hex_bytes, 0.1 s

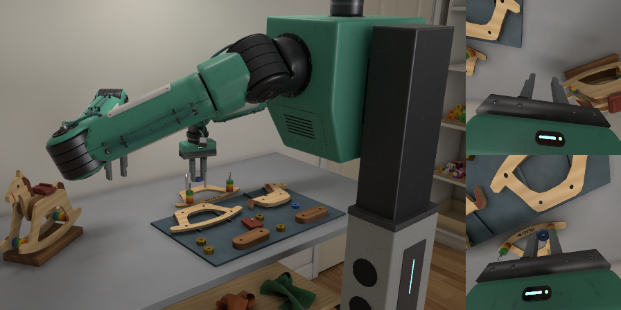R -102 568 1526, 1 100 0, -91 1 -42, 22. L -323 497 1351, 1 100 0, -77 1 -64, 34. Base. Camera 673, 1 31 95, 100 -2 0

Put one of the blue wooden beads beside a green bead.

7AC841808800800800E3E800805801800800800B04800800800
